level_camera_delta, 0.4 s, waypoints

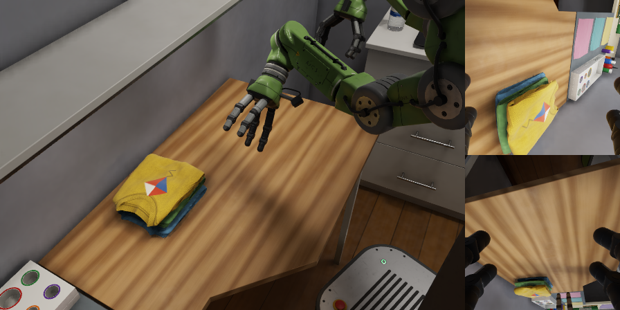R 289 621 1143, -37 85 -38, 71 0 -70, 95, tips 18 -56 147, 18 55 147, -18 55 147, -18 -55 147. L 4 622 736, -46 61 -64, -31 -79 -53, 126, tips 18 74 147, 18 -74 147, -18 -74 147, -18 74 147. Base. Camera 802, -3 68 73, 100 4 0

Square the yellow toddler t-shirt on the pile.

done
